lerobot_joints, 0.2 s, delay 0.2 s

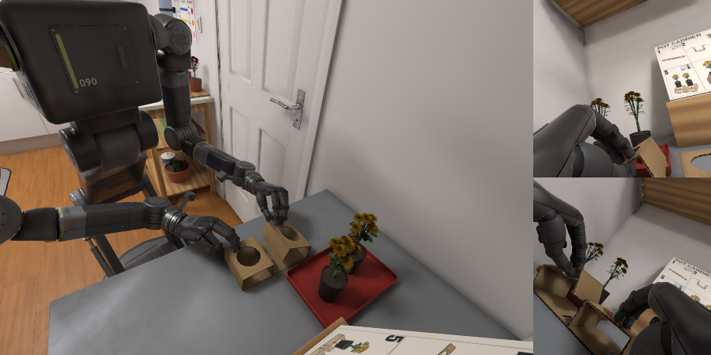R joints 38 19 -96 86 120 66 -67, 460 39 819, 75 22 -62, 59 18 78, 36, tips 15 21 124, 23 72 125, 7 72 125, -10 41 66, -21 39 60. L joints -5 -2 6 92 105 -20 -83, 506 167 855, 74 -43 -51, -63 -17 -76, 2, tips 15 -36 125, 22 -52 125, 6 -53 124, -10 -43 56, -22 -42 51. Torso joints 354. Base. Camera 775 -229 1339, -51 64 -58, 75 66 6
{"right_j1.pos": 37.7, "right_j2.pos": 18.6, "right_j3.pos": -96.0, "right_j4.pos": 86.2, "right_j5.pos": 119.7, "right_j6.pos": 65.5, "right_j7.pos": -67.2, "right_grip.pos": 37, "right_thumb_x.pos": 14.6, "right_thumb_y.pos": 21.4, "right_thumb_z.pos": 124.2, "right_index_x.pos": 22.9, "right_index_y.pos": 72.0, "right_index_z.pos": 124.5, "right_middle_x.pos": 6.7, "right_middle_y.pos": 71.9, "right_middle_z.pos": 125.1, "right_ring_x.pos": -9.7, "right_ring_y.pos": 40.5, "right_ring_z.pos": 65.8, "right_little_x.pos": -21.4, "right_little_y.pos": 39.4, "right_little_z.pos": 59.9, "left_j1.pos": -4.7, "left_j2.pos": -1.5, "left_j3.pos": 5.6, "left_j4.pos": 91.9, "left_j5.pos": 105.4, "left_j6.pos": -20.4, "left_j7.pos": -82.9, "left_grip.pos": 2, "left_thumb_x.pos": 15.5, "left_thumb_y.pos": -35.5, "left_thumb_z.pos": 124.5, "left_index_x.pos": 22.0, "left_index_y.pos": -52.0, "left_index_z.pos": 125.2, "left_middle_x.pos": 5.6, "left_middle_y.pos": -53.1, "left_middle_z.pos": 123.7, "left_ring_x.pos": -10.2, "left_ring_y.pos": -42.7, "left_ring_z.pos": 55.9, "left_little_x.pos": -21.7, "left_little_y.pos": -41.6, "left_little_z.pos": 51.3, "t1.pos": 354.2, "forward.pos": 0.0, "left.pos": 0.0, "turn_left.pos": 0.0}

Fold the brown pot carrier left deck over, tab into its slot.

{"right_j1.pos": 37.5, "right_j2.pos": 18.6, "right_j3.pos": -96.2, "right_j4.pos": 85.4, "right_j5.pos": 120.8, "right_j6.pos": 64.7, "right_j7.pos": -67.0, "right_grip.pos": 22, "right_thumb_x.pos": 14.7, "right_thumb_y.pos": 21.4, "right_thumb_z.pos": 124.2, "right_index_x.pos": 23.9, "right_index_y.pos": 72.0, "right_index_z.pos": 125.5, "right_middle_x.pos": 5.8, "right_middle_y.pos": 54.2, "right_middle_z.pos": 119.4, "right_ring_x.pos": -9.7, "right_ring_y.pos": 40.5, "right_ring_z.pos": 65.8, "right_little_x.pos": -21.2, "right_little_y.pos": 39.4, "right_little_z.pos": 60.0, "left_j1.pos": -4.7, "left_j2.pos": -1.2, "left_j3.pos": 4.2, "left_j4.pos": 90.5, "left_j5.pos": 108.2, "left_j6.pos": -20.2, "left_j7.pos": -97.7, "left_grip.pos": 0, "left_thumb_x.pos": 14.3, "left_thumb_y.pos": -61.7, "left_thumb_z.pos": 113.5, "left_index_x.pos": 20.0, "left_index_y.pos": -39.2, "left_index_z.pos": 119.5, "left_middle_x.pos": 5.5, "left_middle_y.pos": -46.1, "left_middle_z.pos": 121.7, "left_ring_x.pos": -10.5, "left_ring_y.pos": -42.2, "left_ring_z.pos": 56.3, "left_little_x.pos": -21.3, "left_little_y.pos": -41.5, "left_little_z.pos": 51.3, "t1.pos": 353.8, "forward.pos": 0.0, "left.pos": 0.1, "turn_left.pos": 0.0}
